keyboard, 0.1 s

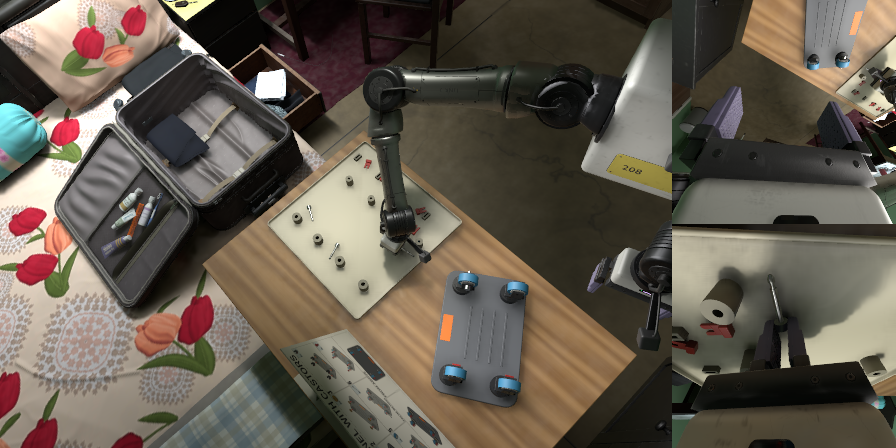R -22 1279 540, -8 100 6, -59 0 -81, 13. L 364 833 238, 0 100 0, -88 0 48, 94. Base. Camera 1299, -14 89 43, 99 15 0

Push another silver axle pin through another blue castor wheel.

R> r7 x13
